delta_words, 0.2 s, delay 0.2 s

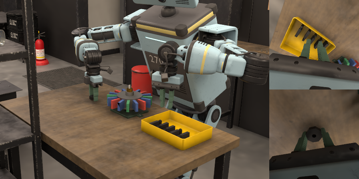R -193 658 1805, 0 100 0, 50 0 -86, 40. L 132 524 1371, 0 100 0, -90 0 44, 21. Base. Camera 682, 1 32 95, 100 -2 0

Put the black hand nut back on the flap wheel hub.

R right 42 up 71 near 28 ccw 23 close 39 L right 0
